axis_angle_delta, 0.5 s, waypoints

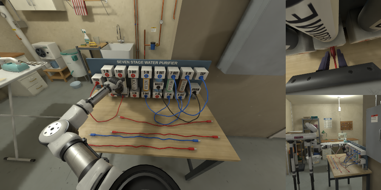R 852 201 59, 43 0 -90, -1 -100 0, 23. Base. Camera 254 4 589, 76 3 -65, 5 -100 0

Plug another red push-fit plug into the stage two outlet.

position: -2.2 0.0 3.3; rotation: -0.01 0.10 1.00 4.0
base: 0.0 0.0 0.0
